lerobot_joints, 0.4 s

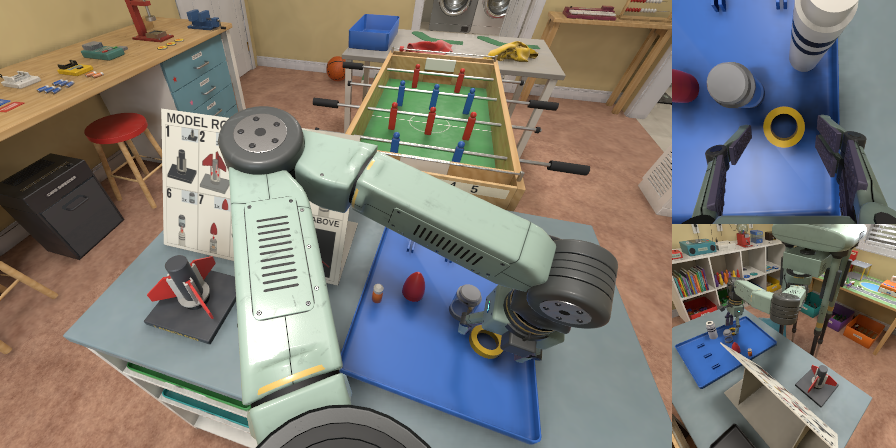R joints -24 106 87 140 91 81 -99, 489 -247 42, 22 -8 -97, -33 -94 0, 80. Torso joints 558. Base. Head 3 45. Camera 237 5 550, 71 4 -71, 6 -100 0
{"j1.pos": -24.1, "j2.pos": 106.0, "j3.pos": 87.0, "j4.pos": 140.3, "j5.pos": 91.2, "j6.pos": 81.3, "j7.pos": -98.5, "grip.pos": 67, "t1.pos": 558.4, "forward.pos": 0.0, "left.pos": 0.0, "turn_left.pos": 0.0, "pan.pos": 3.3, "tilt.pos": 45.1}

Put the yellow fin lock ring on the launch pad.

{"j1.pos": -23.7, "j2.pos": 105.2, "j3.pos": 89.3, "j4.pos": 140.2, "j5.pos": 93.5, "j6.pos": 80.4, "j7.pos": -98.9, "grip.pos": 61, "t1.pos": 558.5, "forward.pos": 0.0, "left.pos": 0.0, "turn_left.pos": 0.0, "pan.pos": 3.2, "tilt.pos": 45.0}
